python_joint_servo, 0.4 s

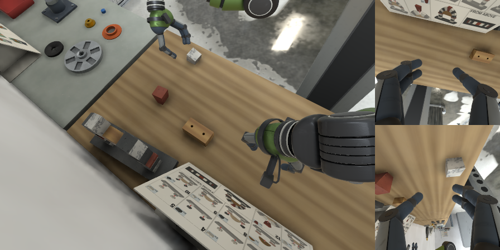R joints 63 12 92 50 -107 138, 345 -508 110, -6 52 -85, -100 -8 2, 57, tips 0 -38 146, 12 37 146, -12 37 146. L joints -21 24 100 36 -102 140, 529 -32 231, -12 -1 -99, 20 -98 -1, 60, tips 0 39 145, 12 -38 146, -12 -38 147. Torso joints 725. Base. Camera 722 -28 739, -23 -36 -91, -66 74 -13
right.servo_j([1.102, 0.209, 1.606, 0.868, -1.863, 2.410])
right.gripper.move(0.057)
right.move_thumb(0.000, -0.038, 0.146)
right.move_index(0.012, 0.037, 0.146)
right.move_middle(-0.012, 0.037, 0.146)
left.servo_j([-0.373, 0.427, 1.749, 0.637, -1.788, 2.452])
left.gripper.move(0.060)
left.move_thumb(0.000, 0.039, 0.145)
left.move_index(0.012, -0.038, 0.146)
left.move_middle(-0.012, -0.038, 0.147)
torso.move(0.725)
base.move(0.000, 0.000, 0.000)

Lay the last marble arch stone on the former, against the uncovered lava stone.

right.servo_j([1.236, 0.206, 1.433, 0.919, -1.918, 2.309])
right.move_thumb(0.000, -0.037, 0.145)
right.move_index(0.012, 0.037, 0.147)
left.servo_j([-0.373, 0.428, 1.746, 0.637, -1.788, 2.451])
